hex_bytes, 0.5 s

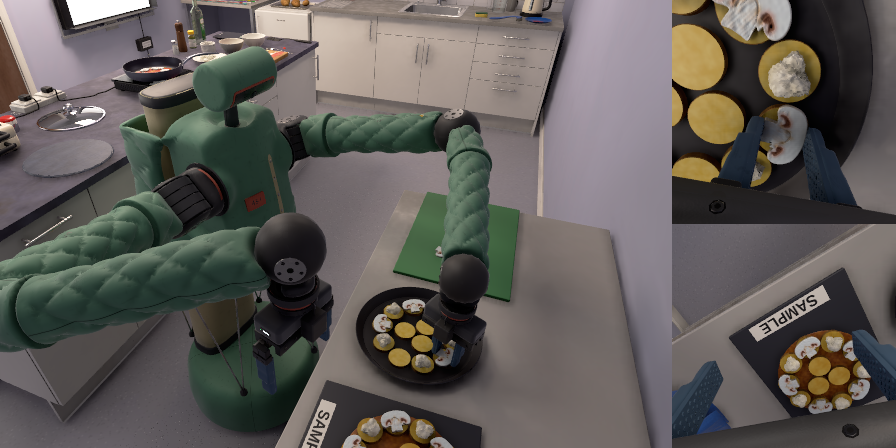R -54 552 430, 0 100 0, 61 0 79, 110. L 231 750 593, 0 100 0, 71 0 -70, 35. Camera 775, 0 58 81, 100 -1 0

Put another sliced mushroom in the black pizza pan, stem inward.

8017FF8008008008000008007F47FF8008008008CC
